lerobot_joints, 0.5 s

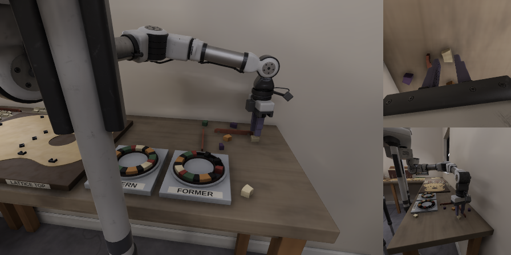R joints 34 96 102 74 81 80 -14, 444 -581 903, 0 0 -100, -100 5 0, 29. Torso joints 673. Base. Camera -157 -253 1220, 89 -14 -44, -14 -99 2
{"j1.pos": 34.2, "j2.pos": 96.0, "j3.pos": 102.2, "j4.pos": 74.4, "j5.pos": 80.6, "j6.pos": 79.7, "j7.pos": -14.1, "grip.pos": 26, "t1.pos": 673.2, "forward.pos": 0.0, "left.pos": 0.0, "turn_left.pos": 0.0}

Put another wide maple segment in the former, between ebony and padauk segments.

{"j1.pos": 34.3, "j2.pos": 95.1, "j3.pos": 103.0, "j4.pos": 74.5, "j5.pos": 81.5, "j6.pos": 78.5, "j7.pos": -14.5, "grip.pos": 26, "t1.pos": 673.2, "forward.pos": -0.1, "left.pos": 0.0, "turn_left.pos": 0.0}
